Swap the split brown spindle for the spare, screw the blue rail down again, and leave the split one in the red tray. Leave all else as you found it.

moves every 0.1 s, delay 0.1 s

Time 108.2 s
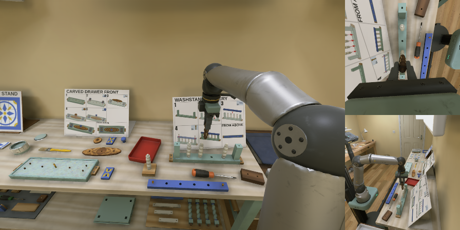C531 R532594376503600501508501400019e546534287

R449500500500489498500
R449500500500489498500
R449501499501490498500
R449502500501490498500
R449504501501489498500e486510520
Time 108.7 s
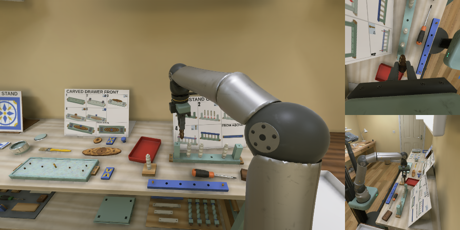C531 R507594376507600502526500403019e540536292

R450508503501490497500e484512522
R451511504502490496500e479513522
R451513505503490496500e475515522
R453515506503490496500e473517521
R453517507503490495500e470519520
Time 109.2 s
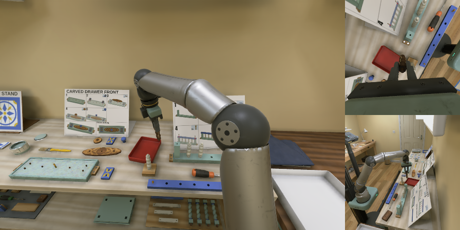C531 R479598378513599507544500410019e529543304

R453518507503490495500
R455517506503491496500
R465513505503493496500
R476509504502495497500
R487505502
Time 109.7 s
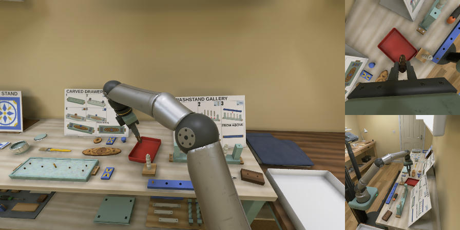C531 R455607381520597514559500419019e512554314

R496502501501499500500
R500500500
hold
hold
hold
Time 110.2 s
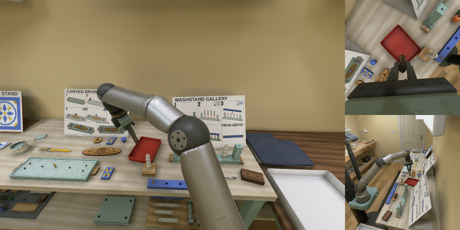C531 R451609382520597516561500421019e509556314

hold
R506507506503500496506
R514515512507500491500
R520523518510500486500
R524527521512500484500
R521527519510500487500
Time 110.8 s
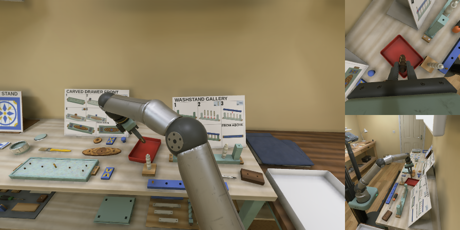C531 R458616388535590527561500421020e507556314

R516523513507500491500e499506505
R510521508504500495500
R506520506502500498500
R505518504
R503517503500500501500
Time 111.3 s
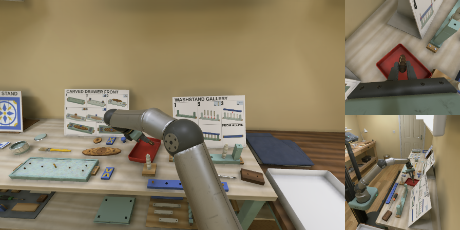C531 R465629394546582535561500421020e506559317

R497515498496500505500
R491513493493500509500
R490514492491500511500
R491516493491500512506
R493517494491500512500
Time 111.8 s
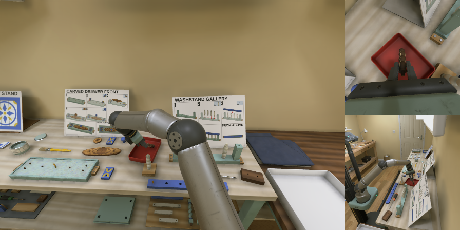C531 R462637391534590526561500421020e508561319

R494516495491500511500
R495516496492500510500
R497515497494500508520
R498509499496500505500
R499502500
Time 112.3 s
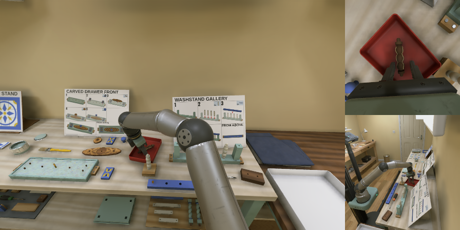C531 R459645389518598513561500421040e514563323

hold
hold
hold
R500490500
R500478500500500500510e504495497
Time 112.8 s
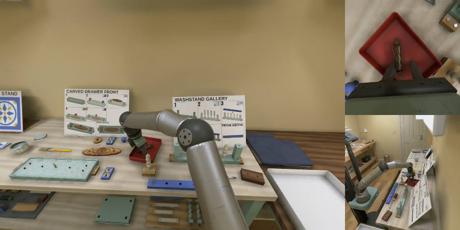C531 R459645389517598512561500421040e515564324

R502468496500502501500
R504462492499505503500
R505459483497511506500
R508460476495516508500
R512463470495520509500
